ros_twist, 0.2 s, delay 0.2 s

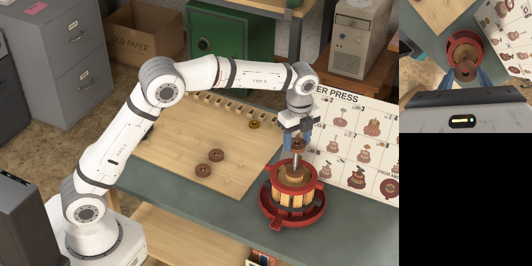R 509 -414 254, 0 -1 -100, 85 -53 1, 53. Base. Camera -603 -826 1303, 63 42 -65, 52 -85 -5

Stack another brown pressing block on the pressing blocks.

twist: {linear: {x: 0.001, y: -0.001, z: -0.037}, angular: {x: 0.00, y: 0.00, z: 0.00}}
gripper: {position: 0.043}
cmd_vel: {linear: {x: 0.000, y: 0.000}, angular: {z: 0.00}}
